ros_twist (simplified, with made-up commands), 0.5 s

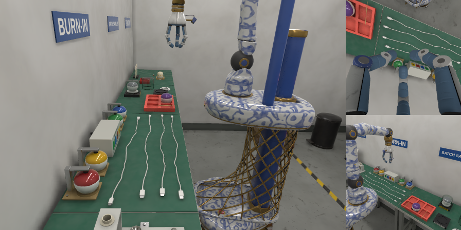R 394 40 429, 0 0 -100, 0 100 0, 27, tips 0 -22 147, 19 10 146, -19 10 146. Base. Camera 271 1240 535, 10 -92 -37, -99 -12 4

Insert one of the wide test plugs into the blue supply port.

twist: {linear: {x: 0.000, y: 0.000, z: 0.000}, angular: {x: 0.00, y: 0.00, z: 0.00}}
gripper: {position: 0.028}
thumb: {thumb_x: 0.000, thumb_y: 0.000, thumb_z: 0.000}
index: {index_x: 0.000, index_y: 0.000, index_z: 0.000}
middle: {middle_x: 0.000, middle_y: 0.000, middle_z: 0.000}
cmd_vel: {linear: {x: -0.004, y: 0.214}, angular: {z: 0.144}}
